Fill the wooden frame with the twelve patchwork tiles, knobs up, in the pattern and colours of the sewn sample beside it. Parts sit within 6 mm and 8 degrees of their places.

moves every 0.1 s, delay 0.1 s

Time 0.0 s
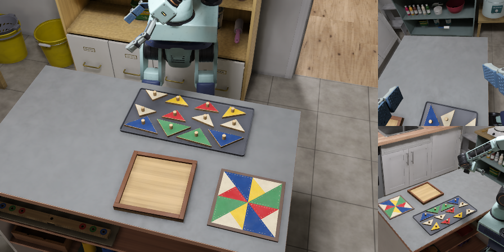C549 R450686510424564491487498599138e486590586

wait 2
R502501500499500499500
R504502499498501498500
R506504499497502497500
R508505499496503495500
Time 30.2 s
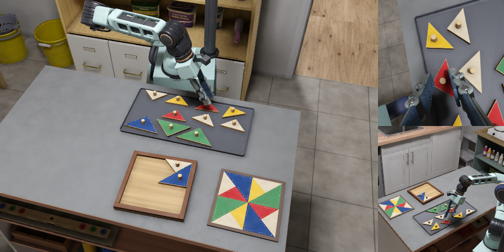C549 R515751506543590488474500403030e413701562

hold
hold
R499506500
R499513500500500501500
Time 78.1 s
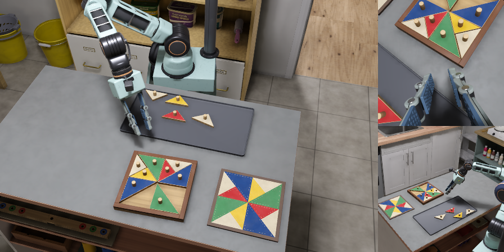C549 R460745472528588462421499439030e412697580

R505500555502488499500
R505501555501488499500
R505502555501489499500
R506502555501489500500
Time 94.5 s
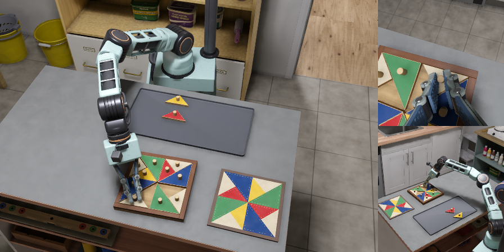C549 R457756406517587454405502468015e435708524

hold
hold
R500498499
R500494499501500500511
R501489500
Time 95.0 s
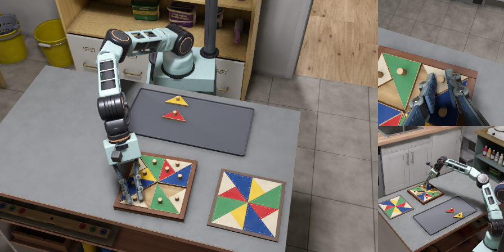C549 R457755406517587454405502468020e435707524

R501486502500501500500
R502484508499503500500
R505484516500506500500
R510486528500511500500
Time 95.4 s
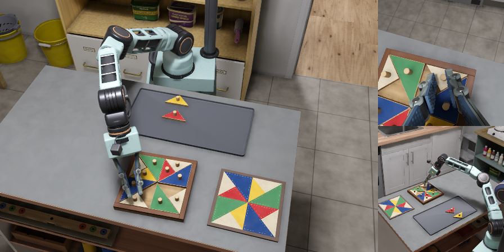C549 R458749408515587454404502472020e436705525

R513489538500515500500
R514493544500517500500
R516498547501518500500
R517500549501518500500
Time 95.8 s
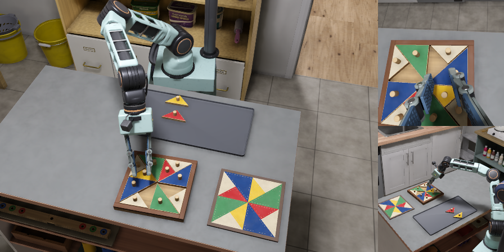C549 R463745425504587451400501495030e435690541

R517500548501518500500
R516500547501519500500
R517500548501519499500
R516500548502519499500
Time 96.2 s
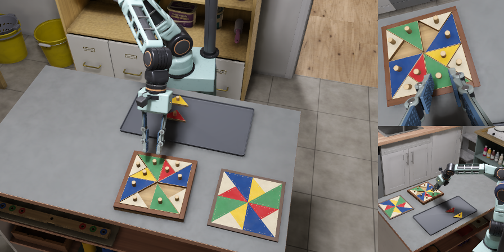C549 R471745449488587452404501527030e449669563

R516499548502519500500e538478533
R517499547501519500500e536482532
R516501548501519499500
R516502548502519499500
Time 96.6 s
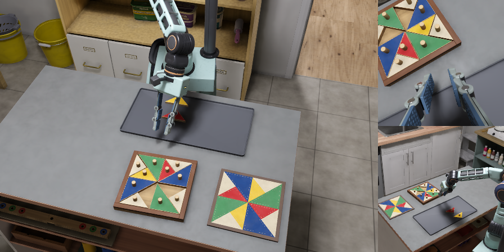C549 R478745470475587458416501554030e465661578

R516503547502518499500
R516505545502518499500
R514507541501516500500
R511509531501512500500
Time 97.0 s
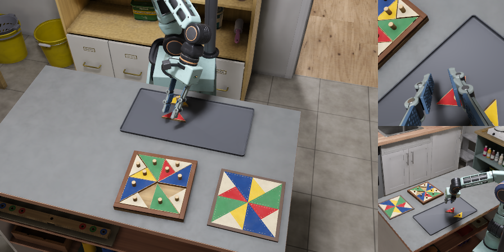C549 R484748490465588467433500574030e463661583

R507509520501508499500e496502497
R505507510501504499500e496502496
R502505503
hold
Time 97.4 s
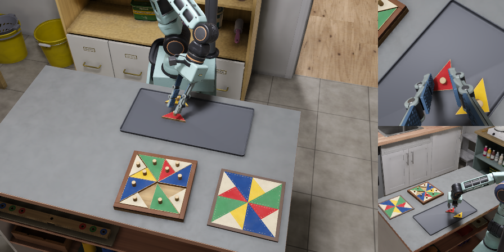C549 R486751496463588470438500579030e462661583

hold
hold
hold
R500506500500501500500
R500513500
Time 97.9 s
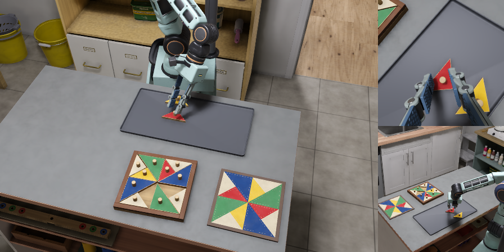C549 R486752496463588471438500579030e462661582

R500514500
R500511500500499500470
R500506500
R500503500
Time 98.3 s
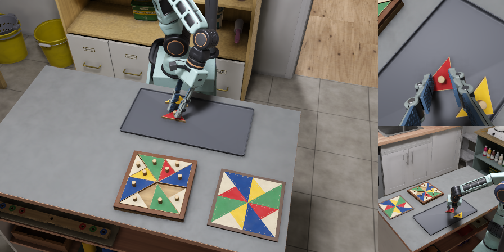C549 R486757496463588471439500579029e466660582

hold
hold
R500497500
R500493500
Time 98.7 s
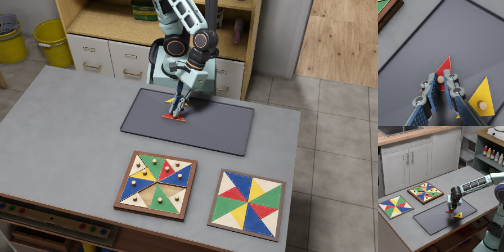C549 R486758496463588471439500579012e466660581

R500487500
R499484499
R498482495500498500500
R497481489500494500500
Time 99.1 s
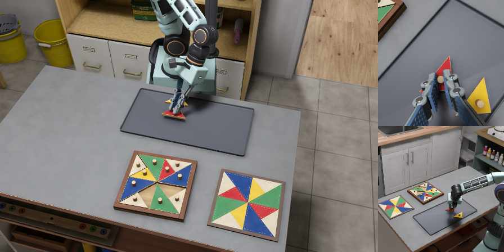C549 R486752495463588471438500579011e461662582

R496483481500489500500e493502500
R494488474500485501500
R492493469500483501500
R491497467499482500500
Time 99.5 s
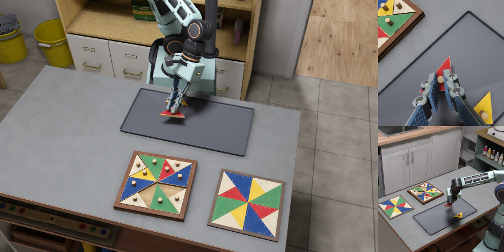C549 R484745486469588465425499566011e458663581

R491499467499482500500
R492500467499481500500
R492500467499481500500
R491500467499482499500e479512484
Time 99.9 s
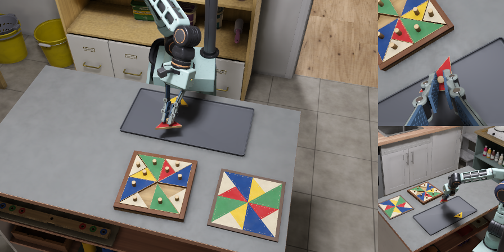C549 R481745473478588459411499546011e453665576

R492500467499482499500
R492500467499481500500
R491500467499481500500
R491500467499482500500
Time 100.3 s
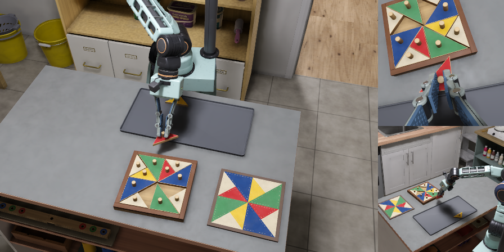C549 R477745458492588454402500519011e442672568

R491500467499482500500
R492500467500482500500
R492500467499482500500
R491501467499482500500
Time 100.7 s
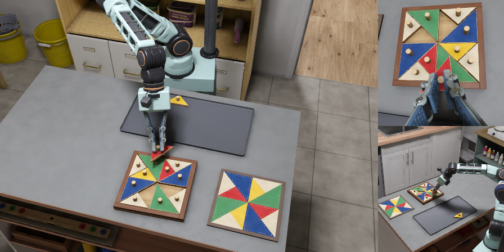C549 R473745444505588454400501491011e432683555

R491500467499482501500
R492500466499482501500
R492501467499482500500
R491504467499482500500
